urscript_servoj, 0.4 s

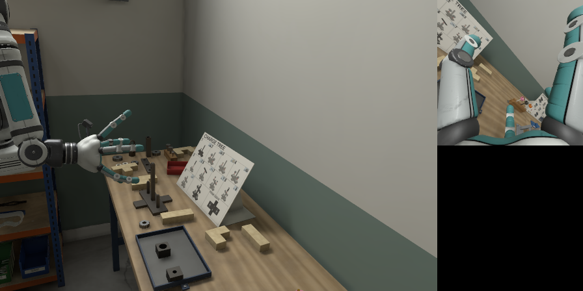R joints 79 19 134 107 74 -60, 376 -413 411, 97 -19 -12, -20 -98 -8, 156, tips 0 -86 147, 112 -36 129, 50 69 147, -50 69 147, -112 -36 129. Torso joints 817. Base. Camera 18 -1280 797, 58 73 -35, 80 -60 7
servoj([1.3768, 0.3388, 2.3338, 1.8686, 1.2935, -1.0393])
rq_move(4)
set_thumb([0.000, -0.086, 0.147])
set_index([0.112, -0.036, 0.129])
set_middle([0.050, 0.069, 0.147])
set_ring([-0.050, 0.069, 0.147])
set_little([-0.112, -0.036, 0.129])
set_torso([0.817])
set_base([0.000, 0.000, 0.0000])

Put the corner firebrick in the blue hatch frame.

servoj([1.2871, 0.3544, 2.2973, 1.6338, 1.1736, -0.5870])
rq_move(51)
set_thumb([0.000, -0.073, 0.147])
set_index([0.112, -0.037, 0.129])
set_middle([0.040, 0.056, 0.147])
set_ring([-0.040, 0.056, 0.147])
set_little([-0.112, -0.037, 0.129])
